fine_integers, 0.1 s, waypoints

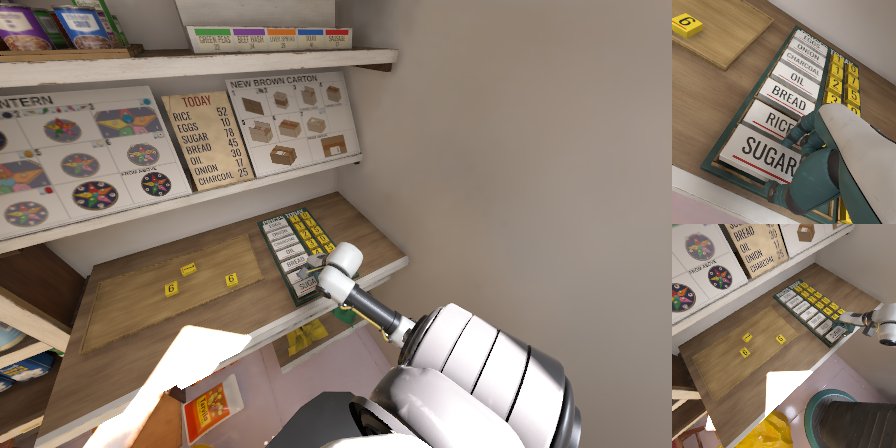R 409 -321 48, 6 16 -99, 96 -27 2, 24, tips 14 21 124, 15 75 125, 7 45 63, -10 43 56, -22 42 51. Base. Head -45 40. Camera 50 -65 660, 54 -54 -65, -71 -71 0
40928,-32113,4800,-24279,-18335,-2248,2399,1440,2072,12414,1501,7479,12496,652,4464,6251,-1000,4319,5606,-2192,4187,5055,0,0,0,-7848,6993

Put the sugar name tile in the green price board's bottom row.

41096,-32123,3122,-24277,-18333,-2268,1008,1552,3180,12208,1609,6514,12355,651,4436,6337,-1017,4301,5596,-2117,4090,5125,2,3,-2,-7762,7012
